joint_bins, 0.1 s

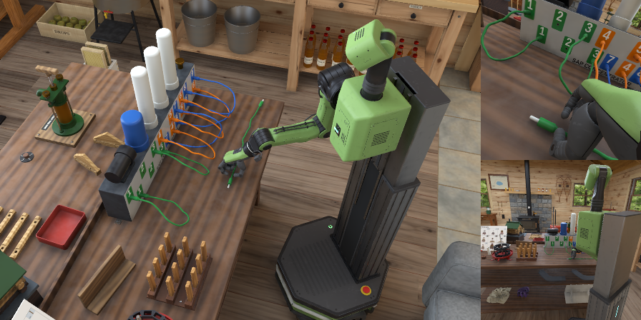R joints -14 16 121 -67 47, 431 -236 817, 18 20 -96, 84 -53 5, 10, tips 18 30 106, 17 65 108, 6 44 74, -10 40 66. Torso joints 726. Base. Camera 801 911 2345, -22 -61 -76, -94 34 0

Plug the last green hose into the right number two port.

128 126 124 130 128 27 128 128 128 128 128 128 128 128 128 128 128 128 128 128 128 128
